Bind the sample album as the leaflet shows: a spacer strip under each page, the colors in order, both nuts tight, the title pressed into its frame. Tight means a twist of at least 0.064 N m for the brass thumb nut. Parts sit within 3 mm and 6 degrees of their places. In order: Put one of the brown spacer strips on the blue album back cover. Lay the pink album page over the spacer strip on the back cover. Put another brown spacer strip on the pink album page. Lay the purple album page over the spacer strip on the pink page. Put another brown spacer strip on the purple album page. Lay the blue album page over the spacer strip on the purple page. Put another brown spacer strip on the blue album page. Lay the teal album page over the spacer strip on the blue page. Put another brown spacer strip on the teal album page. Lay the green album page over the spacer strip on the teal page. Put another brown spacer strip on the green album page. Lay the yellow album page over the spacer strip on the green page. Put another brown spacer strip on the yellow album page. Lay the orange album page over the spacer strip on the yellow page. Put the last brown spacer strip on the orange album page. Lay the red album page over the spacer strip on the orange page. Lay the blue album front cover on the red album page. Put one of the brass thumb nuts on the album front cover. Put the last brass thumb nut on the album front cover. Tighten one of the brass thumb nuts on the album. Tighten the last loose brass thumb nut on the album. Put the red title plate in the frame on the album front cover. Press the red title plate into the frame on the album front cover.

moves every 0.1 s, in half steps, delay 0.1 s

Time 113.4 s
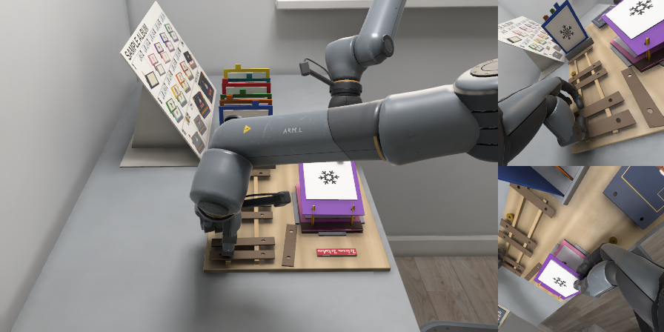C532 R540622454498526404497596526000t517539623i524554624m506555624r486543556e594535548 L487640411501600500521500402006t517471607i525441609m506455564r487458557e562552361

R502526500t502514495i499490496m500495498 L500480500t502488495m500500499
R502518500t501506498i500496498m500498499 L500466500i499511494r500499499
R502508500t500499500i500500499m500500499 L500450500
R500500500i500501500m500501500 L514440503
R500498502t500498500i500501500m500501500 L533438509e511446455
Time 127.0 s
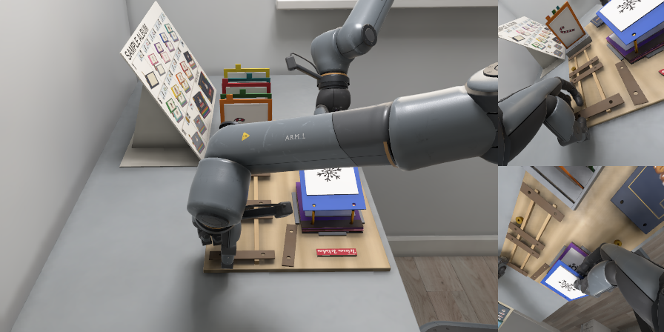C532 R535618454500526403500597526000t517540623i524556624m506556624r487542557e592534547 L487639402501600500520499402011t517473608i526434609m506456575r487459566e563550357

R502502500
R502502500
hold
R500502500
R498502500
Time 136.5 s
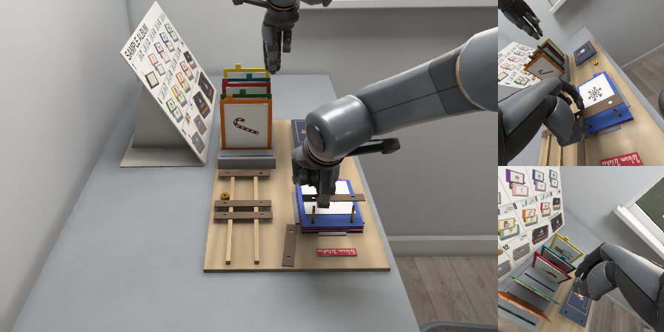C532 R506592504500600492500508600010t517534624i525560624m506560625r487540566e581510528 L527626425502600500520500402006t516471608i525442610m506455564r486457557e570526342

R444522541522498502500
R467530525514498501500
R487520513
R498508504502500502500
hold
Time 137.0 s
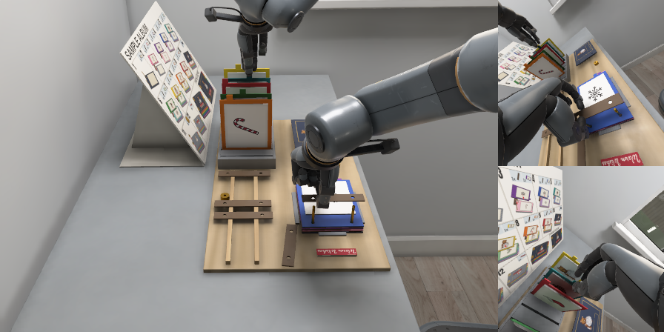C532 R495596513500600507499493600010t517534624i525560624m506560625r487540566e574517518 L527626425502600500520500402006t516471608i525442610m506455564r486457557e570526342

hold
hold
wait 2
R500500500
R500504500 L500500496500500504500
R500510500 L501502492499500506500
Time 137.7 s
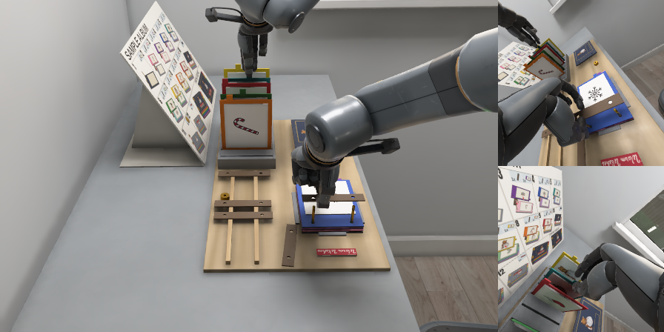C532 R496596513499600507499493600010t517534624i525560624m506560625r487540566e574517518 L527626425502600500520500402006t516471608i525442610m506455564r486457557e570526342

R500512498 L501504492499500506500
R500510498 L503504492499500506500
R500510500 L501502492501500506500
R502510500 L503504492501500506500
R502510500 L502504498
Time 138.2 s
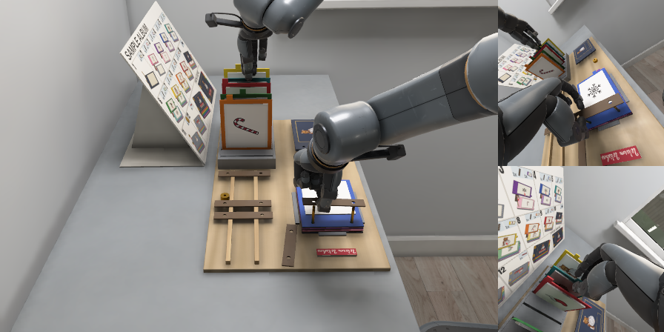C532 R495599512499600507499493600010t517534624i525560624m506560625r487540566e574519518 L527627423496600500520501402006t516471608i525442610m506455564r486457557e571525340

R500510500 L502504500
R500510502 L498504500
R500510502
R500510502 L498502498
R500508502 L500502496
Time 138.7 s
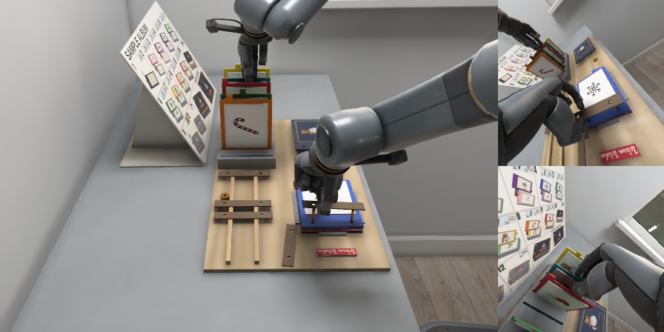C532 R495602513499600507499493600010t517534624i525560624m506560625r487540566e574520518 L527628423495600500520501402006t516471608i525442610m506455564r486457557e571526340

R500508502502500500500 L502502496
R500506502 L504502500
R500506502504500500500 L504502502
R500506504
R502506502 L500500504
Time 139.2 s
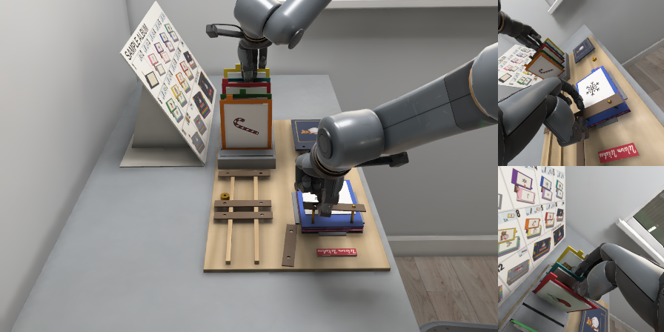C532 R495604513499600509499491600010t517534624i525560624m506560625r487540566e573522517 L528629422495600500520501402006t516471608i525442610m506455564r486457557e571526340

R502506502t500504500i500497500m500496500 L498502504
Rt500505500i500496500m500495500 Le495494508
Rt500505500i500496500m500495500 L496500498
Rt500505500i500495500m500495500 L498500496
Rt500499500i500495500m500500499 L500502496
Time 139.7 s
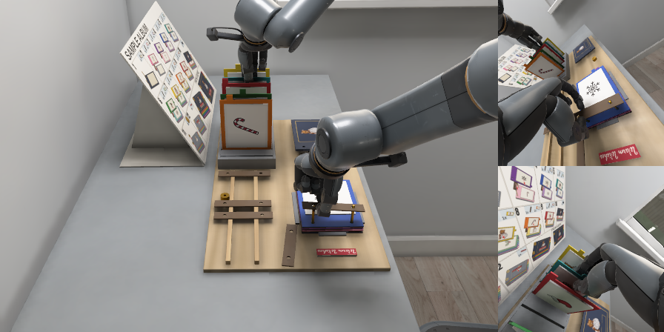C532 R495605514499600509499491600003t517538624i524557625m506556625r487540566e573522517 L527629423495600501520502402006t516471608i525442610m506455564r486457557e571525341

Rt500503499i500499500m500498499 L502502498
Rt501511496i500497498m500495497r500500499 L504502498
Rt502518493i500495497m500492497r500500497 L504502500
Rt503520492i499492496m500491495 L502504500500500498500
Rm500491496r500500497 L498506500498500496500
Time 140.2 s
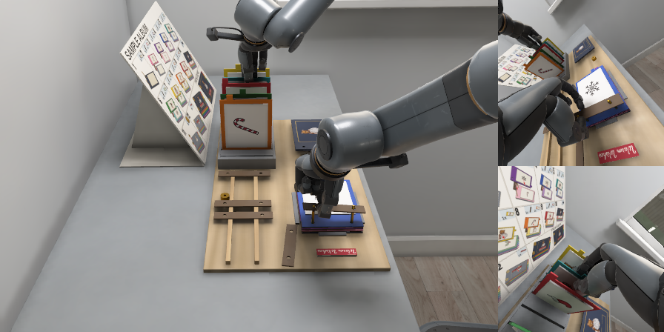C532 R495605514499600509499491600000t517539623i524556624m506555625r487540565e573522517 L528629423495600500520501402006t516471608i525442610m506455564r486457557e571525340

Rr500500497 L498506500499500492500
L498508500501500490500
Rr500500497 L498508500501500492500e493510507
L500504500
Rt502517493r500500497
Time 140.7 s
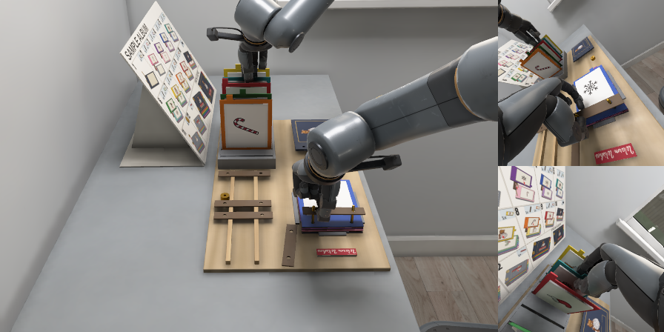C532 R495605514499600509499491600000t517540623i524555624m506555625r487540561e573522517 L527632423501600500520500402006t516471608i525442610m506455564r486457557e569527342

hold
hold
Rr500501499
R500492500 Lt502492496i499508495
R500472500 Lt501498499i500502499
R504452498m500491495r500501499 Lt500501500i500499500
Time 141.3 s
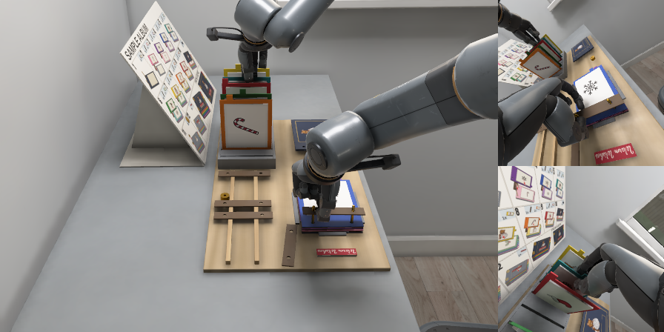C532 R495605514499600509499491600000t516539623i524555624m506555625r487541558e573522517 L527631423501600500520500402006t516471608i525442610m506455564r486457557e569527343

R518448498 L500500500t500502500i500498500
R542458500e523454526 L500498500t500503500i500497500
R572476501 L500494500t500504500i501493500m500501502r500501502
R597492500 L500488500m500500506r500501505
R607500497498500498500 L502482502t501499499i501495499m500500506r500502506
